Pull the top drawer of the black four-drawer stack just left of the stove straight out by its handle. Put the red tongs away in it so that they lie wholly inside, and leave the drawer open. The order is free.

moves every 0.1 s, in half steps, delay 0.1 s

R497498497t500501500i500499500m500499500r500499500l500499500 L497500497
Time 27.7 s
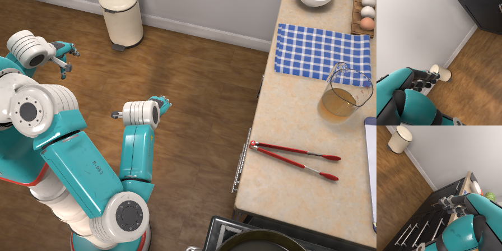C563 R477684349501600500528500596064t510492581i514569582m503570583r492570580l481569568e466648279 L421674382500600500471500404064t510508581i514431582m503430583r492430580l481431568e378674351

R501500501497498497500t500512501i500488501m500488500r500488500l500491504
R507502507494492495500t500513501i500487501e514504515
R515506513490486491500t500511500i500489500m500488500r500489500l500492503e523508526 L497498500
R522508517484480488500t500508500i500498500m500499500r500496500e536500535
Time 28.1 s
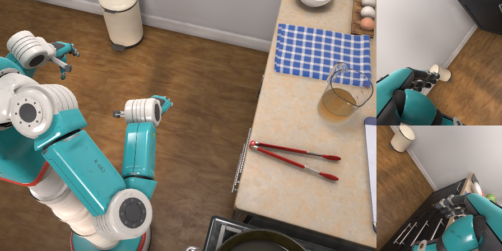C563 R479684350504600496523503597044t510504582i514557583m503558583r492559580l481560571e469649281 L421674382500600500471500404064t510508581i514431582m503430583r492430580l481431568e378674351

R530508521479476484500t502526495i500487499m500494499r500497500l500497501
R533508524479474481500t500501500i500499500m500498500
R533510524479474481500t500495500m500498500r500499500
R530510524478474483500i500506500
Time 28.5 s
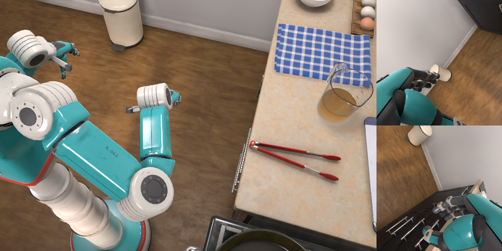C563 R486687355518597482506517598031t510513582i514553583m503555583r492556580l481557572e479645291 L421674382500600500471500404064t510508581i514431582m503430583r492430580l481431568e378674351

R530510524478474483500
R531510522479474481500
R534510522479474481500
R535510521479474481500
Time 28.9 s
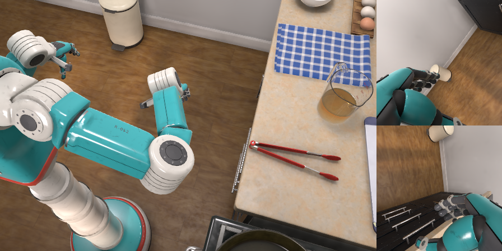C563 R494689360534590472491533594039t510506582i514556583m503555583r492556580l481557572e488638302 L421674382500600500471500404064t510508581i514431582m503430583r492430580l481431568e378674351

R534508519478474483500
R530508521478474483500
R530506521478474483500
R531504519478472483500
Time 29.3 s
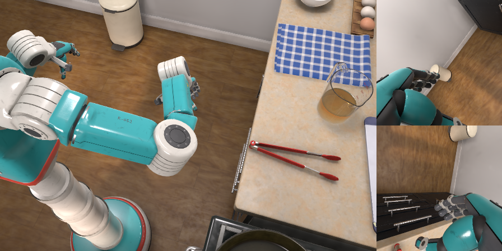C563 R502691364551579466480549584040t510506582i514556583m503555583r492556580l481557572e487643310 L421674382500600500471500404064t510508581i514431582m503430583r492430580l481431568e378674351

R531502517479472481500
R532500515479474481500
R533496514479474481500
R533494511478474483500
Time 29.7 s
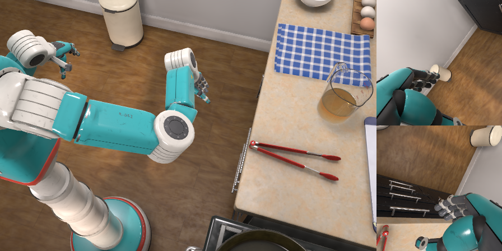C563 R510691368567566466472565570040t510506582i514556583m503555583r492556580l481557572e486647317 L421674382500600500472500404064t510508581i514431582m503430583r492430580l481431568e378674351

R533492511478474483500
R535490509479474481500
R534488506479474481500
R534488506478474483500
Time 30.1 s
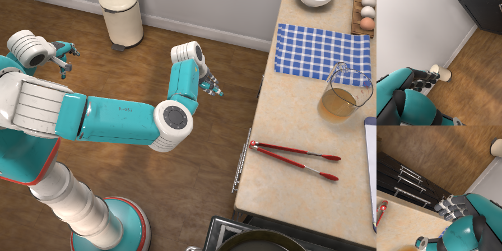C563 R519689371580551470469579553040t510506582i514556583m503555583r492556580l481557572e486647323 L421674382500600500471500404064t510508581i514431582m503430583r492430580l481431568e378674351

R534486506478474483500
R534486506479474481500
R534486506479472481500
R534486506478472483500
